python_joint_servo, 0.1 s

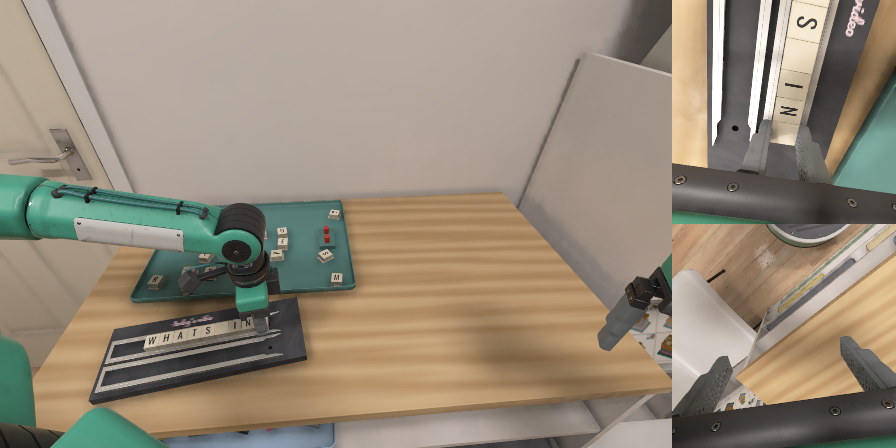R joints 107 52 -89 123 -73 97 -108, 454 -212 230, 0 0 -100, 0 100 0, 110. L joints 105 71 -119 132 84 -76 7, 414 324 40, 0 0 -100, 79 61 0, 25. Torso joints 591. Base. Head 25 38. Camera 133 37 555, 72 33 -61, 42 -91 0
right.servo_j([1.875, 0.913, -1.545, 2.146, -1.268, 1.690, -1.888])
right.gripper.move(0.110)
left.servo_j([1.837, 1.247, -2.073, 2.297, 1.461, -1.324, 0.128])
left.gripper.move(0.025)
torso.move(0.591)
base.move(0.000, 0.000, 0.000)
head.move(0.435, 0.655)

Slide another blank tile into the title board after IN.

right.servo_j([1.876, 0.912, -1.545, 2.144, -1.268, 1.691, -1.889])
left.servo_j([1.837, 1.259, -2.075, 2.300, 1.458, -1.330, 0.120])
left.gripper.move(0.000)
head.move(0.433, 0.655)
